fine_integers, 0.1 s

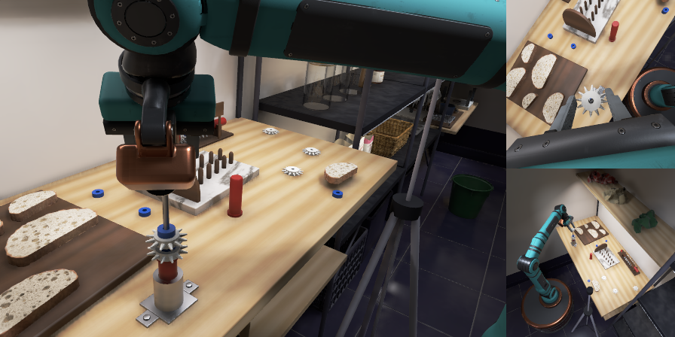R 553 187 228, 25 -39 -88, -84 -54 0, 53. Base. Camera 287 556 430, 34 -84 -42, -92 -40 6
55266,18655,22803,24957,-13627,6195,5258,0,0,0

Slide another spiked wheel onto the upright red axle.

55240,18768,22282,24958,-13627,6198,4270,-18,16,0
